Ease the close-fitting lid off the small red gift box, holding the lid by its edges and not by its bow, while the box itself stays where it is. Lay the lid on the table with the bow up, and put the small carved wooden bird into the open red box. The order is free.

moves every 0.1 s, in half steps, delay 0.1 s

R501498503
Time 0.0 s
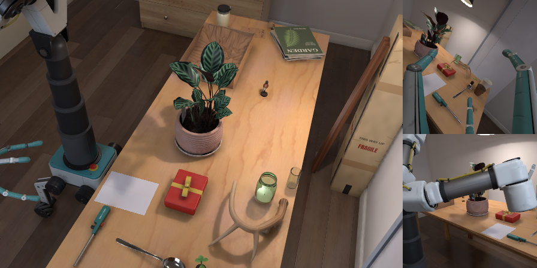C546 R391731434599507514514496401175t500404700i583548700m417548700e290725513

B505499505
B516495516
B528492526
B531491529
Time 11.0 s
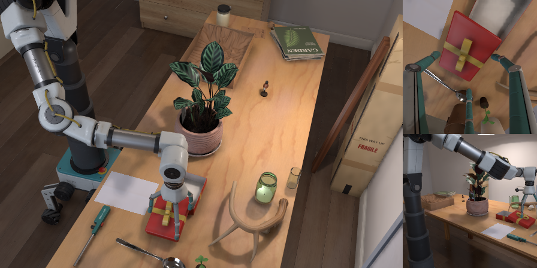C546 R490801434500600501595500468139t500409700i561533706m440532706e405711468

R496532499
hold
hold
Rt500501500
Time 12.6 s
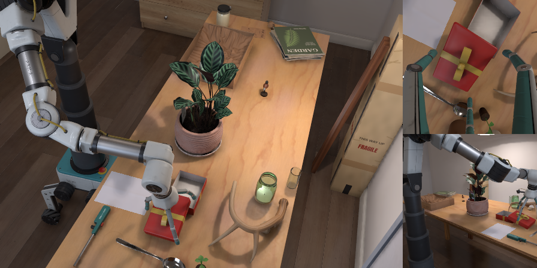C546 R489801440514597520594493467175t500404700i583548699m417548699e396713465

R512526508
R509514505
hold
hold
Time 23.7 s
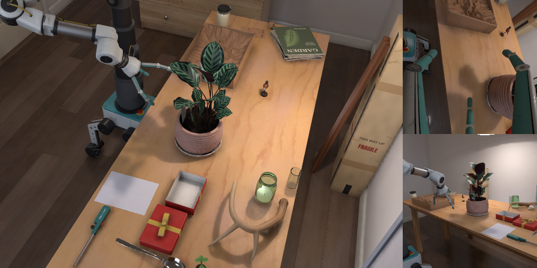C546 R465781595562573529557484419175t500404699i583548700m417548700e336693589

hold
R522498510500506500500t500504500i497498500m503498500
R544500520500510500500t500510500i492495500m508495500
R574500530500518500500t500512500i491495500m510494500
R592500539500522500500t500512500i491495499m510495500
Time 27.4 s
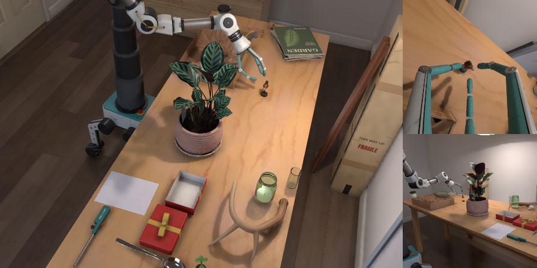C546 R584794629558573465464484408048t500469699i526515699m474515699e452739658

R527540488
R523532489
R519524490
R513516492
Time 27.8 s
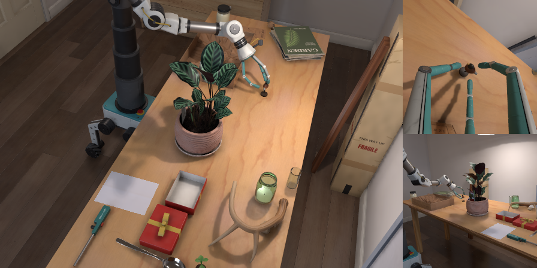C546 R589802627557573463460484409049t500468699i526516699m473516700e459734658

R508508496
hold
hold
R499498502
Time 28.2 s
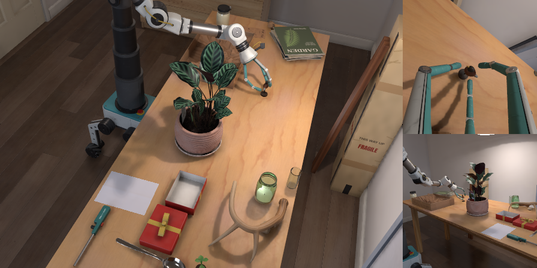C546 R590804626557573463461485409049t500468699i526516699m473516700e461733657

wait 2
Rt500503500i499499501m502498500
Rt500508500i494496501m507496500
Rt500512500i490494500m510494500
Rt500507500i494496500m506497500
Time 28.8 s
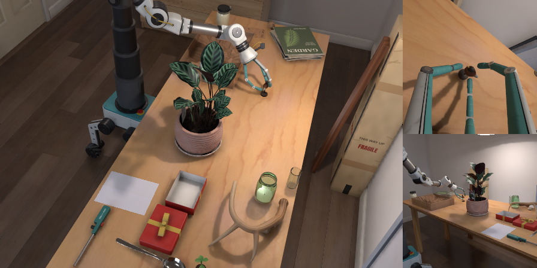C546 R590804626557573463461485409039t500475699i523513700m478513700e461733657

Rt500504499i493496498m506497498
Rt500502500i498499500m502499500
Rt500501500i499499500m501499500
Rt500504499i495497499m505497499
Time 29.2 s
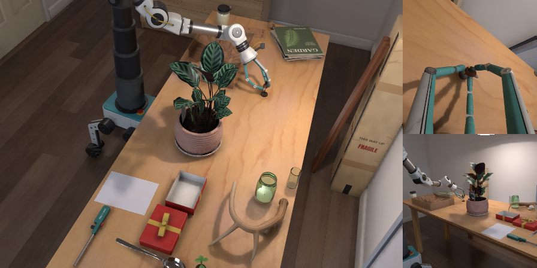C546 R590804626557573463461485409026t500481699i517510699m483510699e461733657

Rt500503499i495497499
Rt500504499
Ri496498499
Rt500504499i495497498m505497498
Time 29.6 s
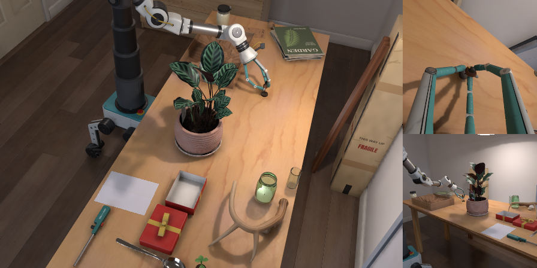C546 R590804626557573463461485409024t500482699i516509699m484509699e461733657

Rm506497498
hold
R499494504i494497498
R499476504
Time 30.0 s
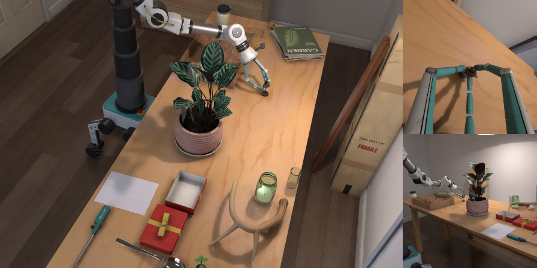C546 R590804626557573463461485409022t500483699i515508699m485508699e461733657

R499454504497500501500t500504499e498502495
R499438504
R497438503
R497456503m506497498
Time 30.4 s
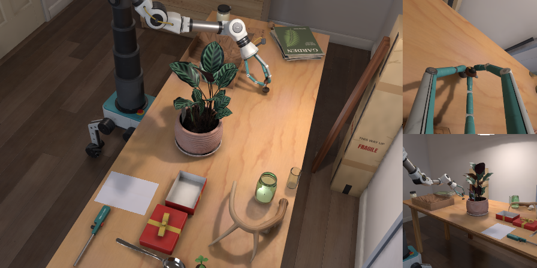C546 R590797626557573462461484409022t500483699i515509699m485508699e460734657

R497476501i494497498m507497498
hold
Ri493497498
hold
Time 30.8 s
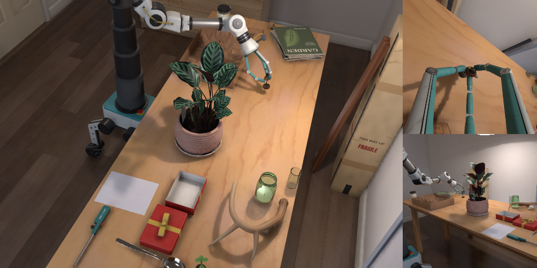C546 R590793626556573462461484409022t500483699i515509699m485508699e459734657

R496496501t500504499i493496498m507498498
R478494496500498500500m508498498
R455490489500494500500
R427486479499490502500i492496497
